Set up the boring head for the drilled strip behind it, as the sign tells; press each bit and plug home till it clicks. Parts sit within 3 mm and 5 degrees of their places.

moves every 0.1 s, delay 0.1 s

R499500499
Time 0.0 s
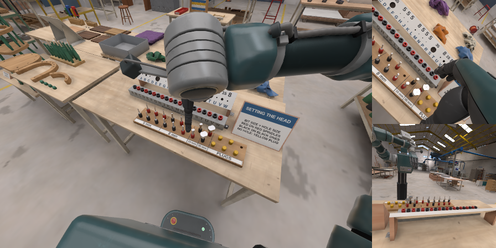C554 R509571315500600499523501597096t515488623i521606624m504606625r487607622l472604602e586520290

B500502500
B501508500
B502518500
B503528500
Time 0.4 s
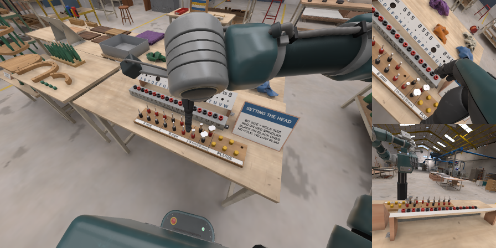C553 R508571316500600499523501597096t515488623i521606624m504606625r487607622l472604602e586520290

B504536500
B505543500
B506550500
B507556500
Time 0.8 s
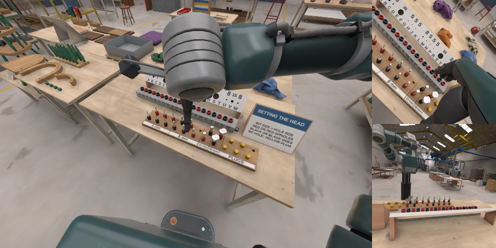C553 R508571316500600499523501597096t515488623i521606624m504606625r487607622l472604602e587520290

B507561500
B508565500
B508568500
B508569500
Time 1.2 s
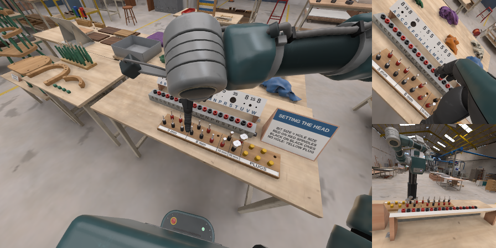C553 R508571316500600499523501597096t515488623i521606624m504606625r487607622l472604602e589520289

B508570500
B508569500
B508567500
B507563501
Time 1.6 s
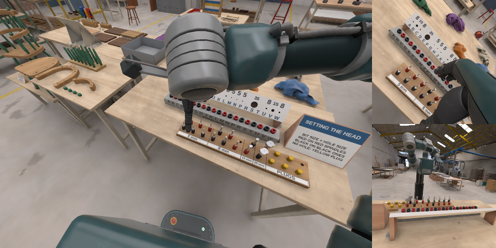C554 R509571315500600499523501597096t515488623i521606624m504606625r487607622l472604602e589520289

B506559500
B506553500
B506547500
B505540500
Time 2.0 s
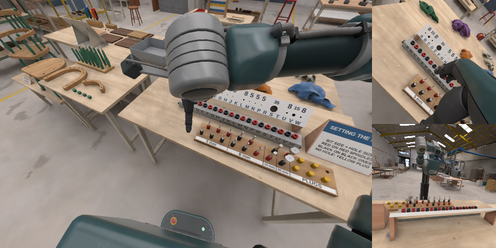C554 R509571315500600499523501597096t515488623i521606624m504606625r487607622l472604602e589520289

B504532500
B503523500
B502514500
hold
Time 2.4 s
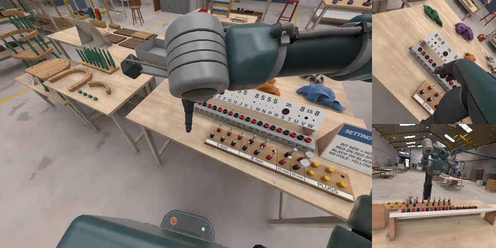C554 R509571315500600499523501597096t515488623i521606624m504606625r487607622l472604602e588520290

hold
hold
hold
hold
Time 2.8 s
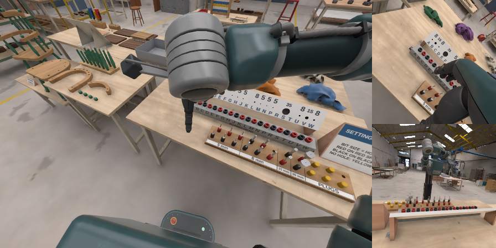C553 R509571315500600499523501597096t515488623i521606624m504606625r487607622l472604602e586520290

hold
hold
hold
hold
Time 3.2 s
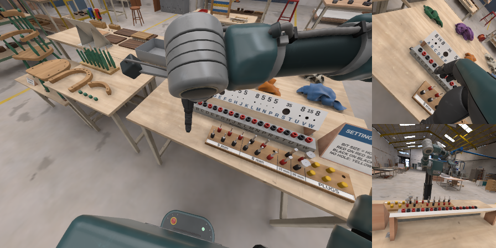C554 R509571315500600499523501597096t515488623i521606624m504606625r487607622l472604602e586520290

hold
Rr500498500
Ri501500500m501500500r500475500l501490505
Ri502500500m502500500r501445484l504460505
Ri502500500r502441459l507438483
Rr502462446l506448457
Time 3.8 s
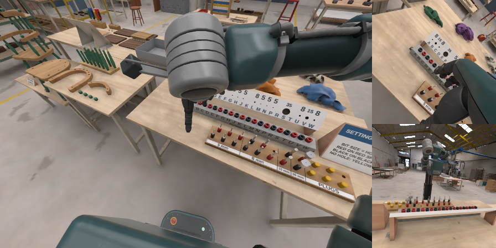C554 R509571315500600499523501597096t515488623i522605624m505606625r488578620l473590608e586520290

Rr501487462l503476456
Rr501499484l500497473
Rr501500496l500500493
R500500499t500503501i501494501m500497500l501501496
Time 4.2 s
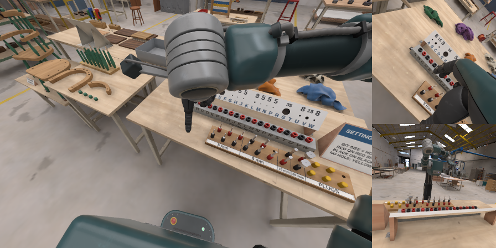C554 R509571315500600499523501597096t515488623i523606624m506606625r490540568l478538563e586520290

R506502500500501500500t500509501i501488501m500491500r500500499
R514504502500502500500t500511501i500486501m500488500l500501498
R524507504500502500500t500511500i500488500m500488500
R533509505500502500500t500511500i500489500m500488500
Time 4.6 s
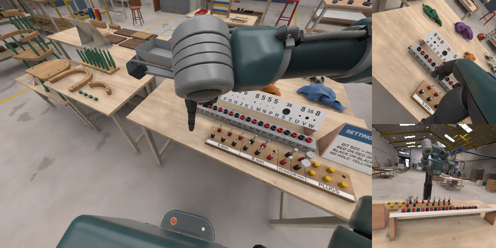C554 R511571316500600499523501597089t515494624i524596626m506600625r490540566l479539560e589521289

R544512505501502500500t500512500i500489500m500488500
R552514505501502499500t500514500i500489500m501488500
R556515504500502499500t500512500i500489500m501488500e545523458
R555515503500502499500t500511500i500495500m500490500e542523454
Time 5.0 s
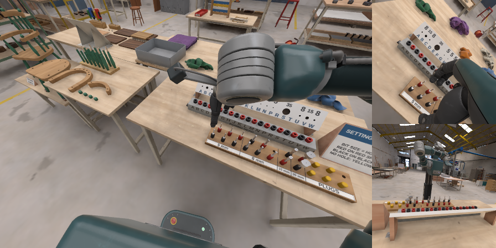C554 R529576318500600500526500596056t515510624i524580626m506583625r490540566l478539560e604529279

R555514502500502499500t500503500i500496500m500495500e538523450
R555514500500502499500t500502500m500497500e534525447
R556513499500502500500t500502500i500497500m500498500e529523443
R556513497501502500500t501512498i499493499m500493498r500500498l501500498
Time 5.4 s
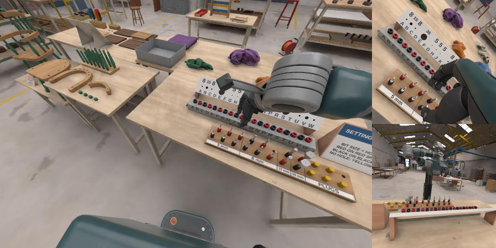C553 R551582319500600499529501596040t515518624i524573626m506574625r490540566l478539560e619538259

R556513496501503499500t500502500i500499500m500499500r500500499l501500500
R556513494i500502500m500502500r500500501
R555512492500502499500r500500501l500500501
R555512490500502500500
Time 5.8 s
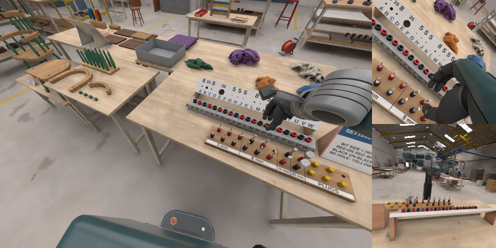C553 R574588318500600500532500595033t515523624i524570625m506571625r490540565l479539559e626547237

R555512489500503500500i500501500
R555512487
R554512486500502499500
R553512484500502499500
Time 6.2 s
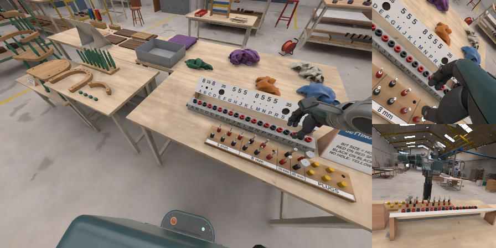C553 R597593314500600499534501594037t515521624i524573625m506573625r490540566l479539560e627553217

R553512482500502499500
R553513480500502500500e490508466
R551514478500502500500e490509470
R550514477501502500500
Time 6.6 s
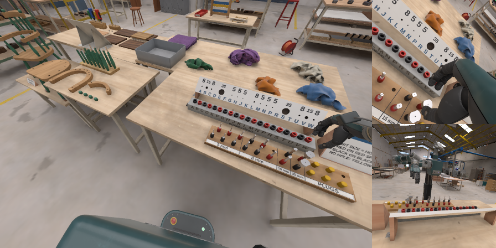C553 R620598307500600499537501593037t515521624i524573625m506573625r490540566l479539560e624556202

R549515476501502499500
R548518475500502499500
R546521474500502500500
R545523473500503500500
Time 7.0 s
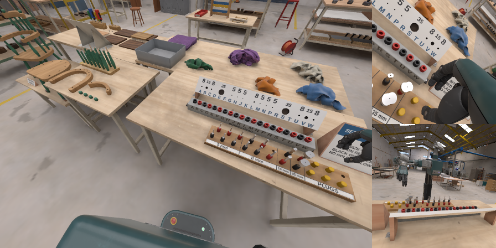C553 R638604298500600500539500592037t515521624i524573625m506573625r490540566l479539560e620558193

R542528473e495503490
R537531475500502499500e497504494
R529531480500502499500e498505497
R521529486500502499500e500501500
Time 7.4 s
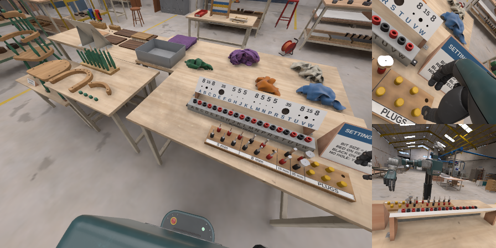C553 R658617287500600500542500591037t515521624i524573625m506573625r490540566l479539560e618559188

R512521492
R506515495
R501506498
hold
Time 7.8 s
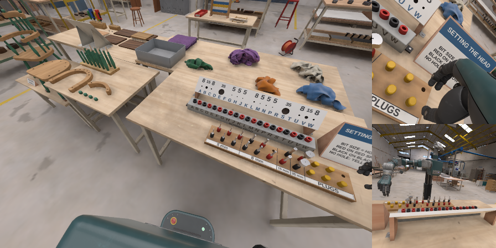C553 R664625282500600500544500590037t515521624i524573625m506573625r490540566l479539560e618559188

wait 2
R499499500
R498499500
R497498501
hold
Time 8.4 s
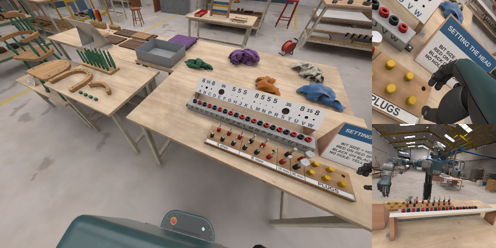C553 R665627282500600500544500590037t515521624i524573625m506573625r490540566l479539560e618559188

R498499500
hold
Rt500501500i500499500
R498507500t500505500i500495500m500496500
R496519501
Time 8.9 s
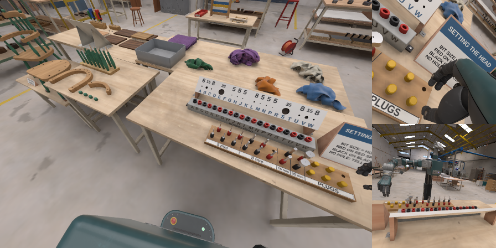C553 R664627282500600500544500590036t515522624i524572625m506573625r490540566l479539560e618559188

R496529502t500505500i500495500m500496500
R496533502t500504500i500495500m500495500
R497530501t500504500i500495500
R498525500t500504500i500494500m500495500
